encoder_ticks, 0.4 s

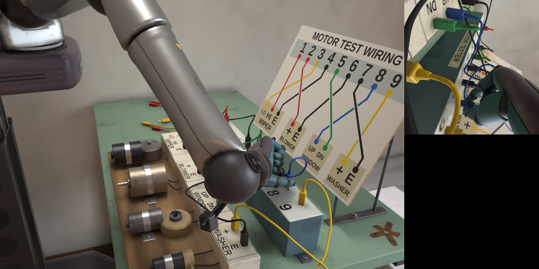R joints 63 83 -2 50 -114 -88 -20, 498 -426 114, 85 3 -52, 2 100 9, 0, tips 13 36 125, 16 56 126, 6 44 68, -10 41 60, -21 40 55. Torso joints 800. Base. Camera 148 -930 489, 30 85 -43, 94 -33 0
2763,2987,2022,2613,750,1052,1815,0,13,36,125,16,56,126,6,44,68,-10,41,60,-21,40,55,800,0,0,2048

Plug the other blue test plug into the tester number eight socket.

2764,2997,2021,2604,750,1053,1815,0,19,63,113,22,28,113,6,44,64,-10,41,57,-21,41,52,800,0,0,2048
